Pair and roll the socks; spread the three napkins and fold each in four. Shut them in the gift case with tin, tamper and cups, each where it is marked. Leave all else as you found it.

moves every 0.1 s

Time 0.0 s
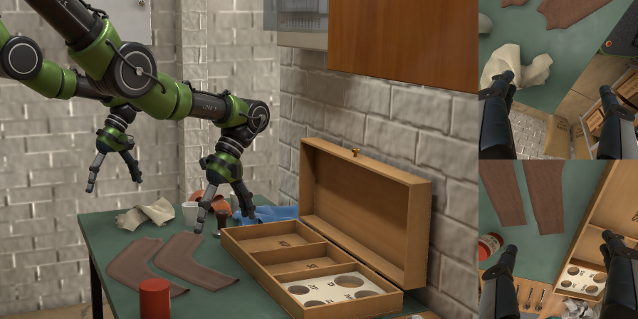C513 R493610577500600500572500569126t500425646i512574647m488574647e447524533 L417611657500600500428500431126t500575645i512426647m488426647e371524613

R499499499 L499499499
B502503495
B509512483
B518522468
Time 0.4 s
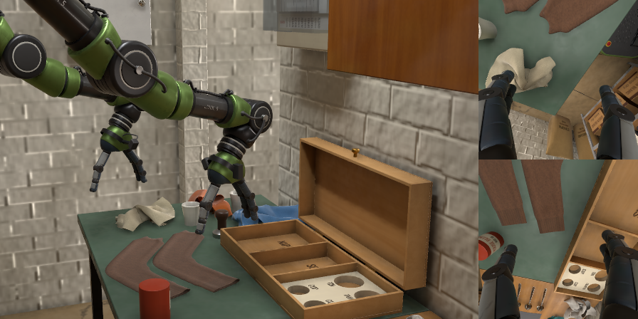C513 R495610575500600500575500566126t500425646i512574647m488574647e448524534 L422610658500600500425500433126t500575645i512426647m488426647e373524615

B527532454
L498502504 B533539443
B537544436
B539545434
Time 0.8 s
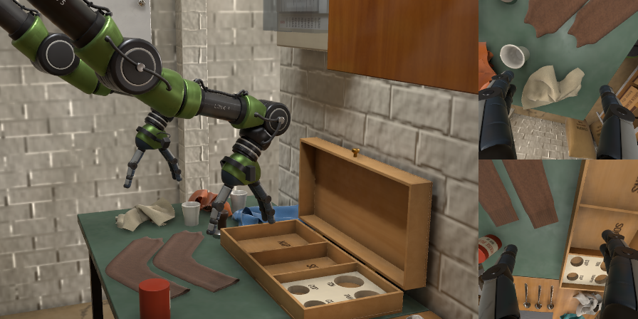C513 R503611573500600500585500552126t500425646i512574647m488574647e449523539 L446611667500600500415500448126t500575645i512426647m488426647e389523631

B538543436
B533538442
B527531452
B519523465
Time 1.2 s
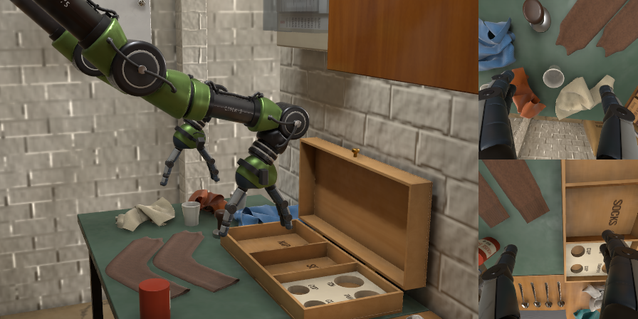C513 R511611567500600500593500537126t500425646i512574647m488574647e451524542 L469611670500600500407499463126t500575645i512426647m488426647e408524644

B510513481
R496497497
hold
hold
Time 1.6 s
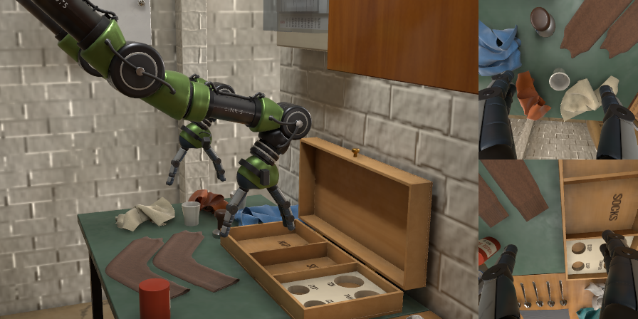C513 R511610565500600500593500536126t500425646i512574647m488574647e451525543 L471610669500600500407500464126t500575645i512426647m488426647e411525646

hold
hold
hold
hold
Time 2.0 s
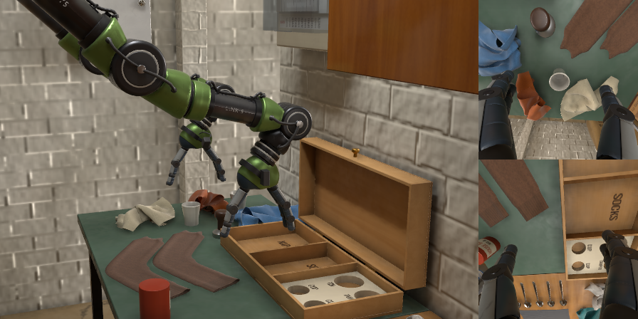C513 R511611566500600500593500536126t500425646i512574647m488574647e452524543 L472611669500600500407500464126t500575645i512426647m488426647e412524646

hold
hold
hold
hold
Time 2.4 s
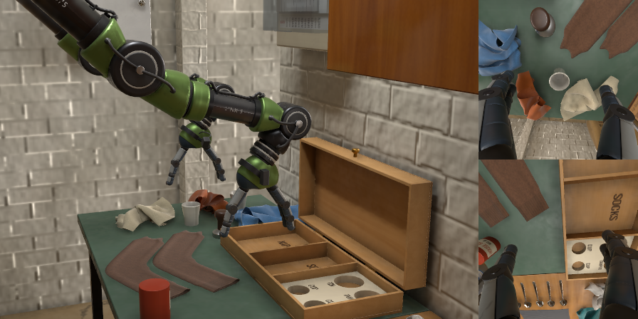C513 R511610565500600500593500536126t500425646i512574647m488574647e451524543 L471611669500600500407500464126t500575645i512426647m488426647e412524646

hold
hold
R499499500501503499500t500508500i500492500m500492500 L499499500500496499500t500491500i500509500m500509500
R499499501501508498500t500512500i500488500m500488500 L500498499500492497500t500488500i500512500m500512500
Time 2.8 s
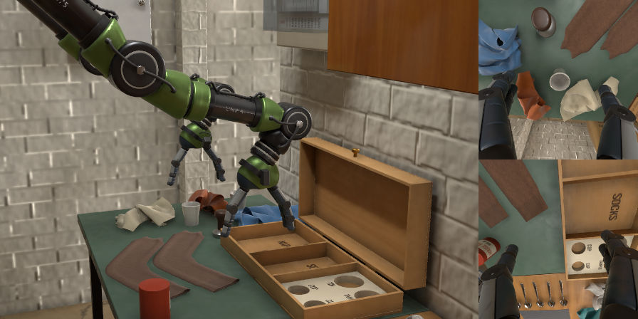C513 R511611566500600500594500534123t500429646i512569647m488569647e451524543 L472611669500600500407500462122t500571646i512431647m488431647e412524646

R499499501502513496500t500511500i500489500m500489500 L500498498501487496500t500489500i500511500m500511500
R499498502503517495500t500510499i500490499m500490499 L500498496501483494500t500489499i500511499m500511499
R497498502504520494500t500511500i500489500m500489500 L500498495501480493500t500489500i500511500m500511500
R496496502504521494500t500511500i500489500m500489500 L499497493501479493500t500489500i500511500m500511500
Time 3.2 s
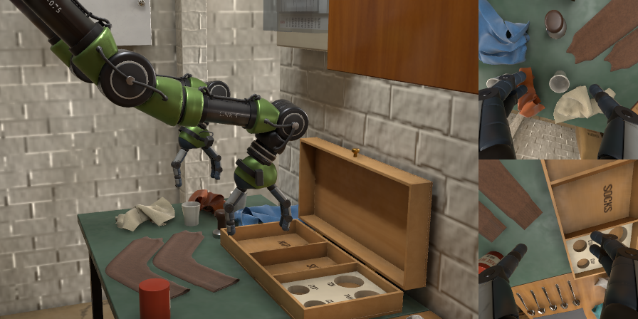C513 R511610567506600503599493514095t500443646i512555647m488555647e447529540 L473610668507600502417507445094t500556646i512445647m488445647e407529645

R495497503504521494500t500512500i500488500m500488500 L500497493501479493500t500488500i500512500m500512500
R495498503504521495500t500511500i500489500m500489500 L500498492501479494500t500489500i500512500m500512500
R493500503503522498500t500511500i500489500m500489500 L498499491500480496500t500489500i500512500m500512500
R489500502502522501500t500511500i500488500m500488500 L495500488498480500500t500488500i500512500m500512500
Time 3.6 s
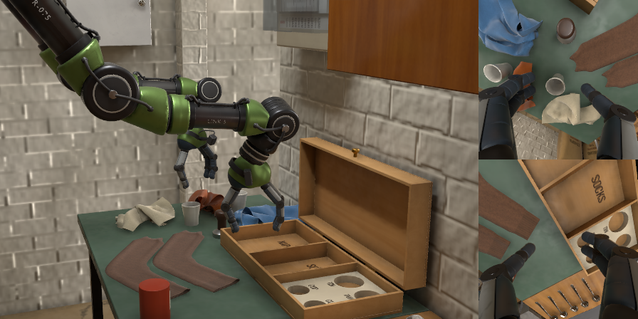C513 R510610568512599504599489489068t500457646i512542647m488542647e440534537 L473610665512599505433512427067t500543646i512459647m488459647e400535643

R482501501501522503500t500511500i500488500m500488500 L489501484497481502500t500488500i500512500m500512500
R475502499500522504500t500503500i500498500m500498500 L483501480497481502500t500497500i500503500m500503500
R466502497500522504500t500511498i500492499m500492499 L474502476498482502500t500489498i500509499m500509499
R459503495500522504500t500502500i500499500m500499500 L468503472498482503500t500497500i500502500m500502500
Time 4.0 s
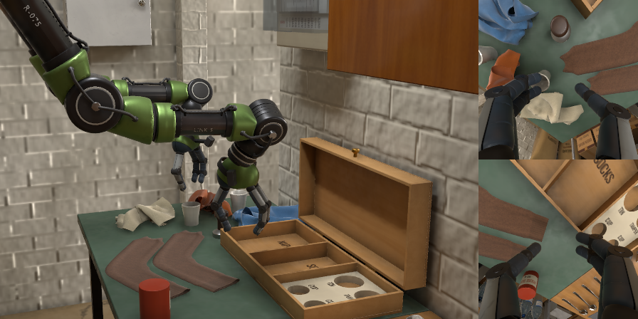C513 R501611568508600501593493464049t500467645i512533647m488533647e433539534 L467611659508600505451508413047t500532645i512468646m488468646e393539640

R452504493500522504500t500510498i500491499m500491499 L462504469497482503500t500488498i500509499m500509499
R447505491501521504500t500500501i500499500m500499500 L458505466497482503500t500501500i500500501m500500501
R445505490501520503500t500507499i500495499m500495499 L456505465497482503500t500502500i500499500m500499500
R444505490501519503500t500497501i500501500m500501500 L455505465497483503500t500505501
